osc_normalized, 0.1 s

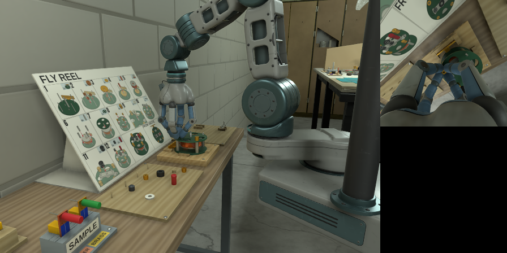R 461 196 76, 0 0 -100, -79 -61 0, 9, tips 0 -13 157, 14 0 157, 0 15 157, -14 0 157. Base. Camera -233 713 317, 75 -62 -25, -64 -77 -1

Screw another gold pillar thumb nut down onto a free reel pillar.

[0.000, 0.000, 0.000, 0.000, 0.000, 0.190, 0.84, 0.000, -0.014, -0.001, 0.014, 0.000, 0.001, 0.000, 0.015, 0.000, -0.014, 0.000, 0.001, 0.000, 0.000, 0.000]
